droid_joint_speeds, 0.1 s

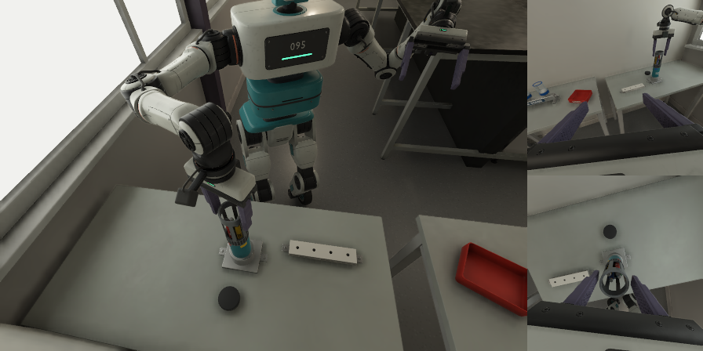R joints 95 42 -78 71 -92 105 76, 555 -313 1006, 0 0 -100, -74 -68 0, 75. L joints -13 47 65 134 -72 89 -14, 352 331 1113, 70 -57 -42, -62 -78 2, 128. Torso joints 338. Base. Camera 842 -303 1487, -61 15 -78, 29 96 -4

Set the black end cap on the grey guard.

[0.12, -0.05, 0.03, -0.09, 0.03, 0.13, -0.02, 0.41, 0.00, 0.00, 0.00, -0.01, 0.00, 0.00, -0.01, 0.00, 0.000, 0.000, 0.000, 0.00]
